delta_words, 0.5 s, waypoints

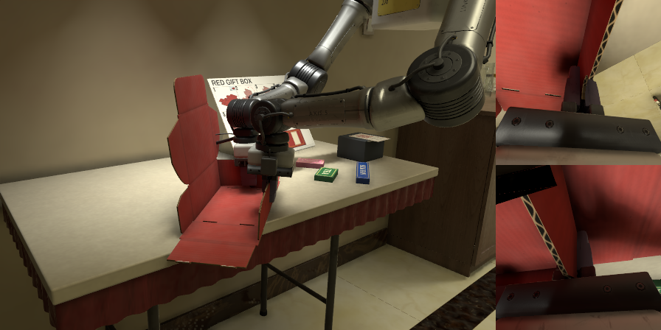R 7 311 981, 7 100 -1, 18 0 98, 3. L 51 294 823, -2 100 0, 98 2 -18, 3. Base. Camera 338, 0 27 96, 100 -1 0

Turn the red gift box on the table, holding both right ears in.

R left 30 up 1 away 22 ccw 17 close 3 L right 14 away 42 ccw 17 close 2 B500500500
